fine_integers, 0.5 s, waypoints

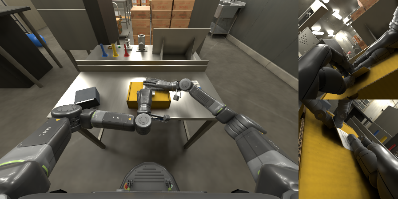R 579 -41 22, 19 41 -89, 38 81 45, 31, tips 56 104 75, 26 144 96, 4 154 100, -17 145 98, -40 123 85. L 502 5 97, 77 -1 -64, -64 1 -77, 0, tips 15 -41 123, 23 -53 125, 7 -53 125, -10 -43 56, -22 -42 51. Base. Head 0 47. Camera 97 -1 527, 64 0 -76, 0 -100 0
57930,-4057,2194,6472,28935,6866,3070,5577,10375,7463,2641,14446,9562,391,15443,10039,-1740,14519,9762,-4025,12312,8509,50159,522,9723,-16929,17152,-8032,0,1542,-4142,12345,2333,-5262,12484,656,-5291,12501,-976,-4319,5555,-2215,-4213,5087,0,0,0,-6,8191

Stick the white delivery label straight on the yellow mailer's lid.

57848,-4085,1303,6489,28957,6754,2969,5607,10289,7588,2635,14318,9716,396,15286,10225,-1781,14512,9781,-4013,12299,8533,50215,505,9772,-16931,17159,-8030,30,1616,-5114,11991,2164,-4639,12263,526,-4619,12150,-983,-4336,5524,-2169,-4166,5127,-14,-8,0,9,8168
